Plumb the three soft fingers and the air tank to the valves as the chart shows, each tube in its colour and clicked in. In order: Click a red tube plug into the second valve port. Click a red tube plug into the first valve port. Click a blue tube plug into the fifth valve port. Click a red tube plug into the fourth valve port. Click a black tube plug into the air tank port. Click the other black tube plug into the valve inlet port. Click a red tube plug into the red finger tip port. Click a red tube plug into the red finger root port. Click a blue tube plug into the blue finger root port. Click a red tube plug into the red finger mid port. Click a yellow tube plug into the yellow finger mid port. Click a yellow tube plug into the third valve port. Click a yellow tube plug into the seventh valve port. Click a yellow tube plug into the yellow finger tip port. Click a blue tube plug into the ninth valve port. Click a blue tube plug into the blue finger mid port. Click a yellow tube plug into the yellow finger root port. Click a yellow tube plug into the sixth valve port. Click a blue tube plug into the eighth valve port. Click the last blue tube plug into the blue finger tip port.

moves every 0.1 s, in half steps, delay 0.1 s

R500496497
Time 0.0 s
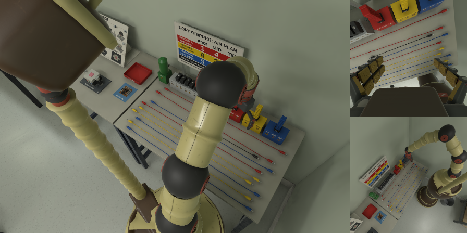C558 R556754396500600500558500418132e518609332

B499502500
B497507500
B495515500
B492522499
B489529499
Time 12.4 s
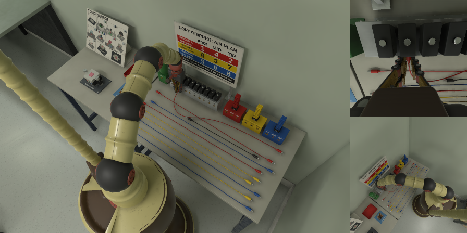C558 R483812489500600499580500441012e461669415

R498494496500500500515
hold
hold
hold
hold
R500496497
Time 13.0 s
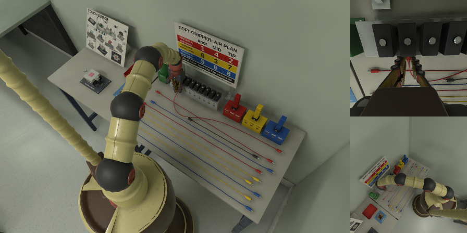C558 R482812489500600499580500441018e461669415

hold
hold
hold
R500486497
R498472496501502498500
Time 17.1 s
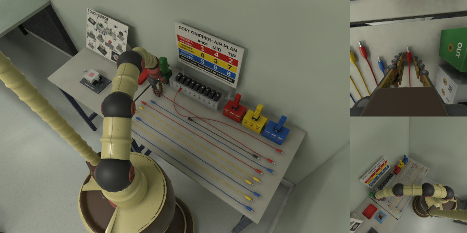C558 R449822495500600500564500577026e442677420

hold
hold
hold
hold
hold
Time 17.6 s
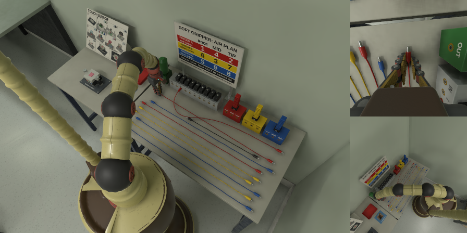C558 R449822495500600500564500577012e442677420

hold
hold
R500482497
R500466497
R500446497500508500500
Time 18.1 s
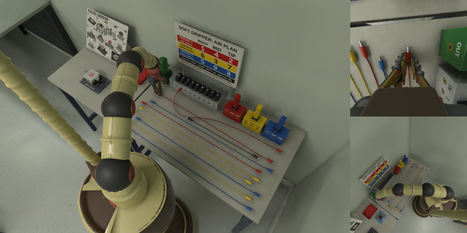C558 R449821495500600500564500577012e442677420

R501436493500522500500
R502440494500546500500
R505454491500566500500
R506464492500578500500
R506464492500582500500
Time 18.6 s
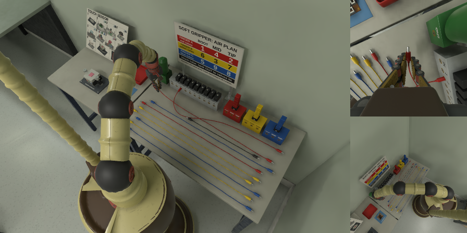C558 R450808494500600501587499549012e442666417

R510464487500582500500
R515468484500582500500
R528478474500580500500
R540490465499576502500
R548502459499566502500
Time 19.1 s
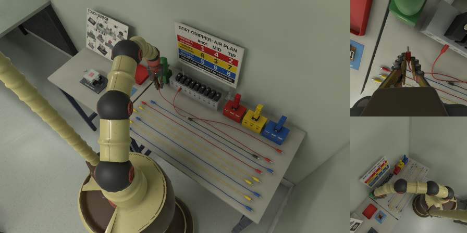C558 R454802490501600500598499479012e444659414

R551510461500556500500
R551520474500542500500
R548526494500530500500
R540532514498518499500
R531530525
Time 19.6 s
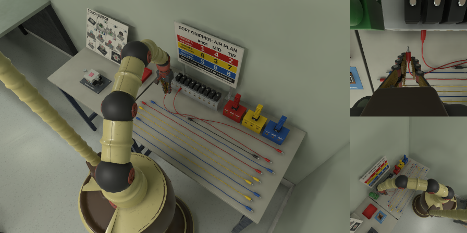C558 R468808485500600499581500441012e453662414

R521524522
R514510514
R505500504
R501496498
hold
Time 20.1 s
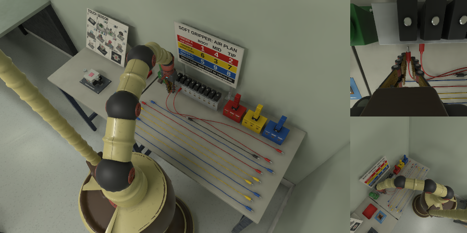C558 R471812489500600499581499441012e455668415

hold
hold
hold
R503496502503502500500
R506496505503504500500
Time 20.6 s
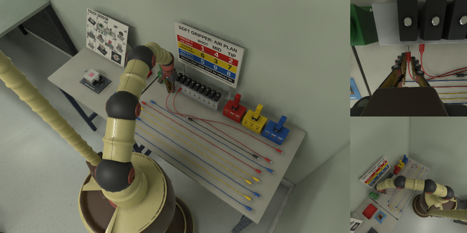C558 R472812489500600499581499441012e455668415

R509496507
R508496509
R509494512
R510494510
R511494511
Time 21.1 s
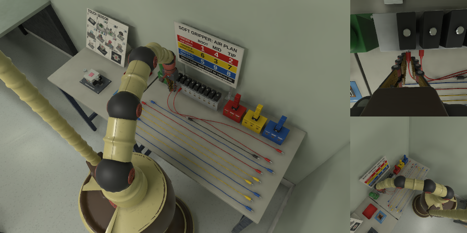C558 R474812492500600500580499440012e456670416

R512492514503500500500
R513492516
R515492517
R513492516
hold
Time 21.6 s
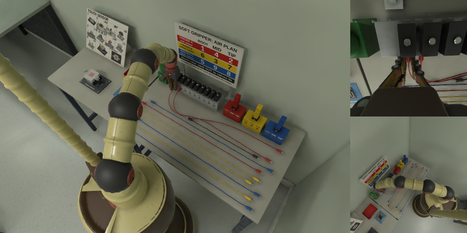C558 R476812494500600499580500440012e457673417

R505494504
R500494500
R500494497
hold
hold
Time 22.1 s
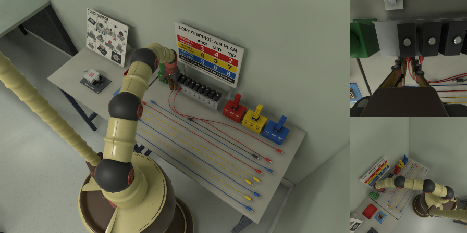C558 R476812494500600500580500440012e457673417

R498494496
hold
R498494496500500500500
hold
R498494496500500500515
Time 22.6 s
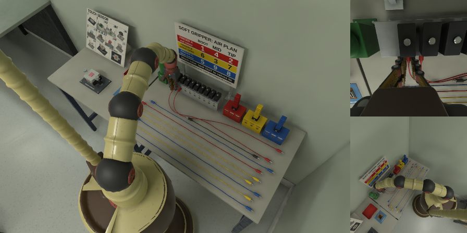C558 R476812494500600500580500440012e457672417

hold
hold
hold
hold
hold
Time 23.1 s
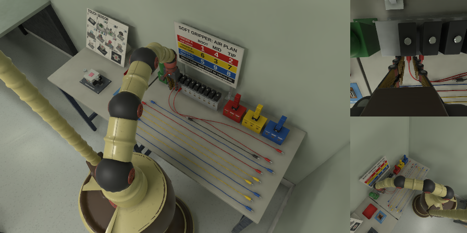C558 R475812494500600500580500440027e457672417

hold
R501484496
R499470494
R483454486503496500500
R463450473500488500500
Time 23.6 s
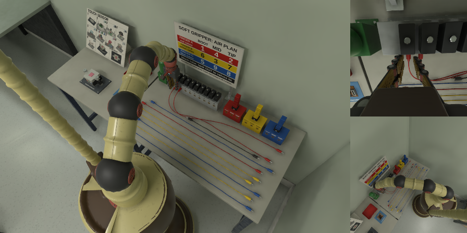C558 R475809494500600500580500440027e457670416

R444460464500466500500
R439480464500444500500
R445498467500426500500
R455504472498416499500
R465506477497412500500
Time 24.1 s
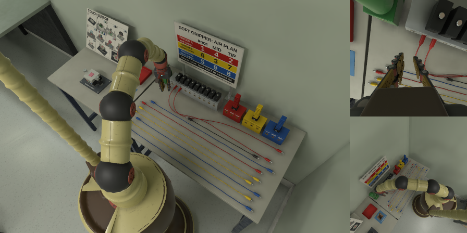C558 R462803487500600501598500480027e450658413

R467504477499410502500
R466504478500410500500
R465506477500414500500
R458510472500426500500
R454514471500440500500
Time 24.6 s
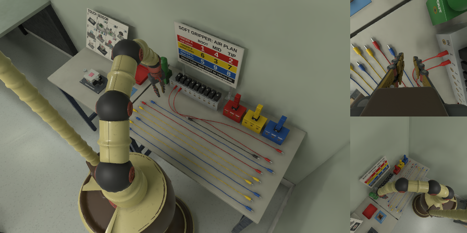C558 R453806481500600500584500554027e445657412

R451516469500458500500
R454518468500472500500
R463512476500484500500
R477506484500492500500
R489500491
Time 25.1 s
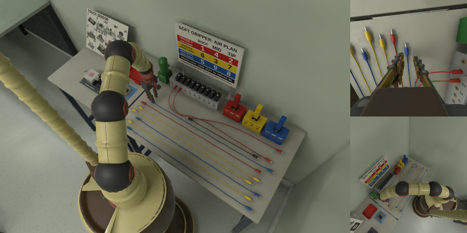C558 R442810475500600500564500577027e438656411

hold
hold
R500496497
hold
R498502496500498500500
R498516496500496500500
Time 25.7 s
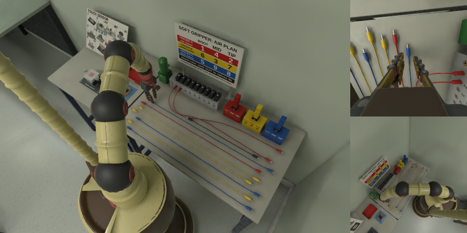C558 R441811475500600500564500577027e437656411

R498532496500494500500
R498542496500494500500
R498542496
R500532497502498501500
R500518497
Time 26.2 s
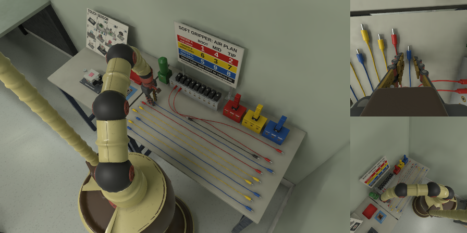C558 R441819475500600499561501579027e437663414

R499506494
hold
hold
R500498497500500500490
R500498497500500500490
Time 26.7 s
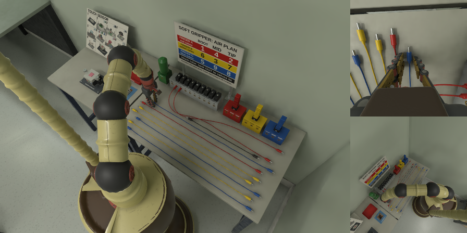C558 R441822475500600500560500580027e438665414

R500498497500500500490
hold
hold
R500498497500500500479
hold
hold
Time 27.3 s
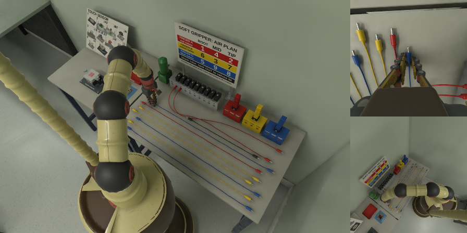C558 R441822475500600500560500580014e438666414

hold
hold
R500496497
hold
hold
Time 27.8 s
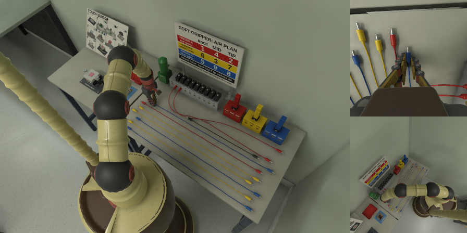C558 R441823474500600500560500580012e437666414

hold
R500482497
R501466498
R504444501501510498500
R512434501500526500500
R522438507500550500500
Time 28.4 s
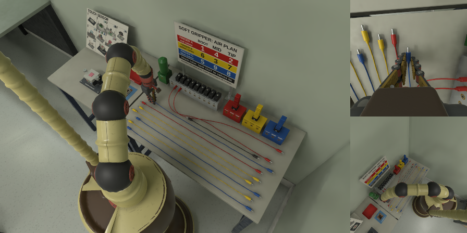C558 R441815475500600500564500577012e438661413

R530454511500568500500
R536464513500578500500
R539466515500582500500
R547466509500584500500
R554470499500582500500
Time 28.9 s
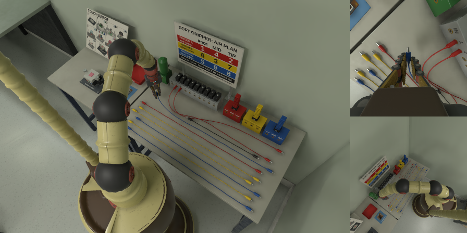C558 R450805478500600500597500524012e442654410

R573478481500574500500
R591488465498566499500
R608498450498556499500
R613504444501548498500
R609506443501540498500
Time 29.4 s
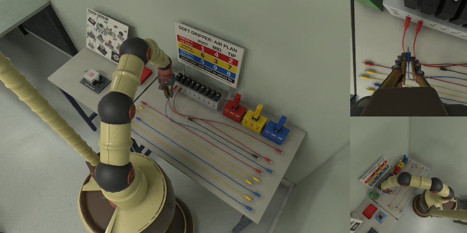C558 R472802471500600500593500465012e454651407

R598508447500534497500
R586514466498526499500
R572522486498520499500
R555528511498512499500
R541532525
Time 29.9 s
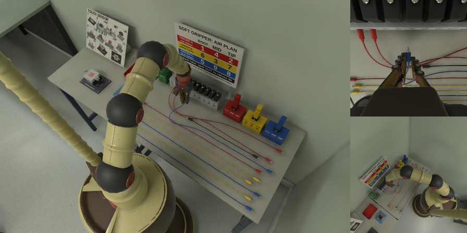C558 R496808463500600499581500441012e470655404

R525526523501502498500
R513512516
R505500507
hold
hold
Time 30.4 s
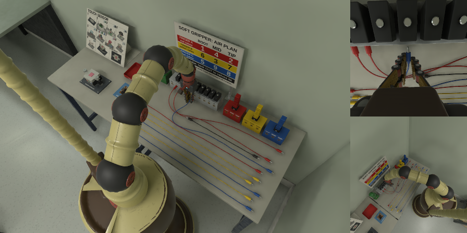C558 R500812468500600499580499440012e473661406

hold
hold
R503498502
R507496508503500500500
R510496510
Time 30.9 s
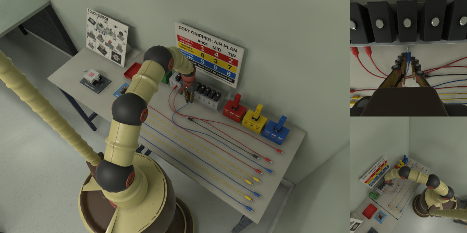C558 R501812468500600500580499441012e473662406

R510496510
R508496509
R510496510
R510494513
R512494514
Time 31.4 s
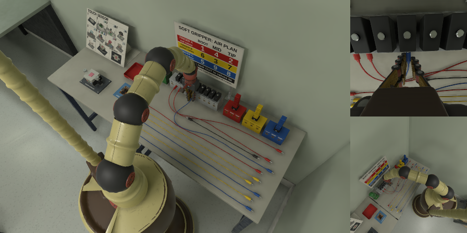C558 R503812471500600500580500440012e474663406

R513492516
R515492520
hold
hold
R505494504
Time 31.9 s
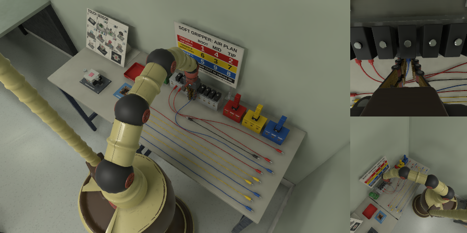C558 R504812473500600499580500441012e475666408

R500496500
hold
R501494498
R501494498
hold
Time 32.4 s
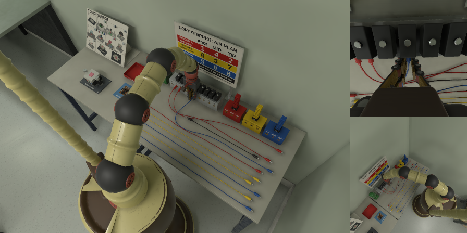C558 R504812473500600500580500441012e475665407

R498494496
hold
R498494496500500500500
hold
hold
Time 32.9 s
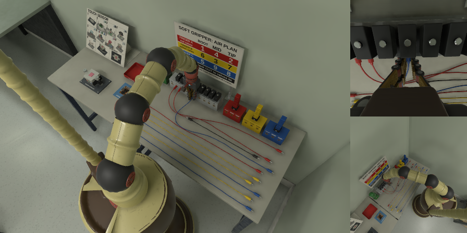C558 R504812473500600500580500441012e474665407

hold
hold
hold
R498496496501500498515
hold
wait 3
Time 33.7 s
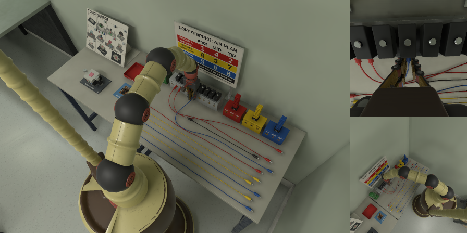C558 R504812473501600500580499441012e474665407

hold
hold
hold
hold
R500486497
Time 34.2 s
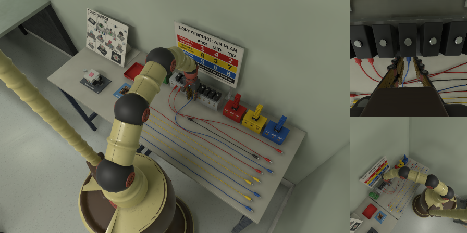C558 R504812473501600500580499441027e474665407

R498470496
R483456492502496501500
R458450485502490501500
R424460483500476500500
R396474487500460500500
